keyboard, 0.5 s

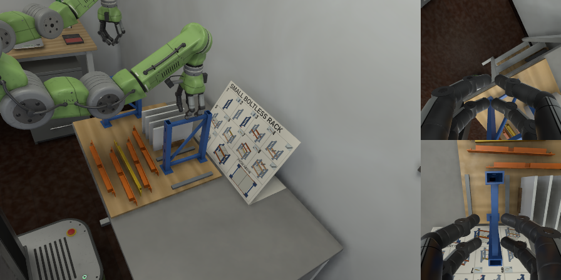R 4 590 817, 0 100 0, -52 0 86, 27, tips 18 -22 147, 18 21 146, -18 21 146, -18 -21 146. L -357 573 1249, 1 100 0, 100 -1 -3, 3, tips 18 12 145, 18 -7 144, -18 -9 144, -18 8 144. Base. Camera 872, 9 65 75, 99 -13 0

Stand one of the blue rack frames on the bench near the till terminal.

R> d3 f9 w12 L> z11 thumb 0 -1 0
